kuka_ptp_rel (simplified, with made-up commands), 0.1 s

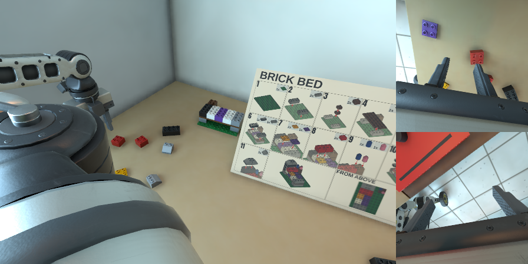R joints 91 1 82 87 89 98 92, 378 -530 184, 0 0 -100, 0 -100 0, 110. L joints 83 129 -98 101 92 -76 77, 113 619 81, 0 0 -100, 96 28 0, 46. Torso joints 347. Base. Head 54 40. Camera 89 69 470, 44 62 -65, 81 -58 0

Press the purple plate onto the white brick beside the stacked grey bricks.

L: PTP_REL {A1 0.24, A2 2.81, A3 -1.59, A4 -0.79, A5 0.10, A6 1.19, A7 -4.55}
